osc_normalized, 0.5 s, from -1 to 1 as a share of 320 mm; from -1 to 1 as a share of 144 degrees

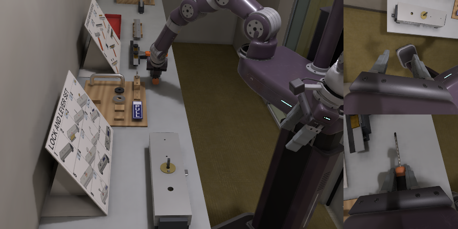R 172 -707 31, -25 -52 -82, -89 46 -2, 27. L 347 252 381, 22 -28 -93, -53 -84 13, 60. Base. Camera 971 681 879, -46 -69 -56, -86 50 8

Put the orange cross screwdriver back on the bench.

[0.000, 0.001, -0.027, 0.000, 0.000, 0.000, 1.00, 0.000, 0.000, 0.000, 0.000, 0.000, 0.000, -0.27, 0.000, 0.000, 0.000]
